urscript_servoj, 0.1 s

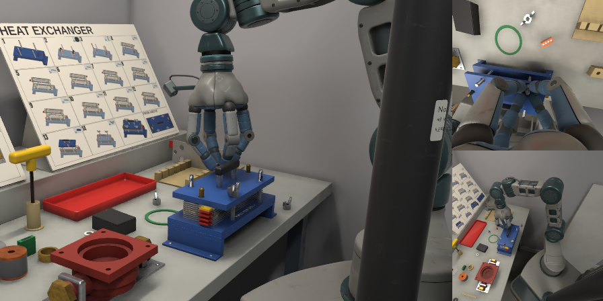R joints 45 -73 13 99 -18 77 139, 447 71 106, -18 -2 -98, -7 -100 3, 16, tips 0 -18 158, 17 0 157, 0 18 157, -18 0 157. Torso joints 527. Base. Camera -356 491 369, 85 -45 -26, -46 -89 5
servoj([0.7831, -1.2676, 0.2247, 1.7296, -0.3120, 1.3434, 2.4261])
rq_move(229)
set_thumb([0.000, -0.018, 0.158])
set_index([0.017, 0.000, 0.157])
set_middle([0.000, 0.018, 0.157])
set_ring([-0.018, 0.000, 0.157])
set_torso([0.527])
set_base([0.000, 0.000, 0.0000])

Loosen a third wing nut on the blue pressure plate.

servoj([0.7965, -1.2872, 0.2278, 1.7243, -0.2998, 1.3427, 2.3218])
rq_move(231)
set_thumb([0.000, -0.017, 0.158])
set_index([0.017, 0.000, 0.158])
set_base([0.000, 0.000, 0.0003])
